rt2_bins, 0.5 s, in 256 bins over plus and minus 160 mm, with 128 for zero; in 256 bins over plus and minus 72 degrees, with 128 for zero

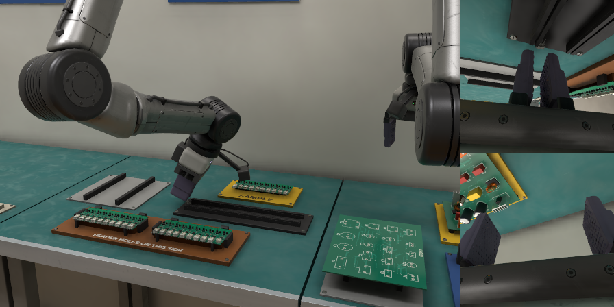R 215 -239 953, 13 -4 -99, 26 97 0, 94. L 106 215 835, -6 43 -90, -99 -12 0, 12. Base. Camera -724 -172 1186, 91 31 -28, 32 -95 0

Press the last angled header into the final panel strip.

0 128 128 128 128 128 128 0 129 128 123 128 127 128 222 128 128 128
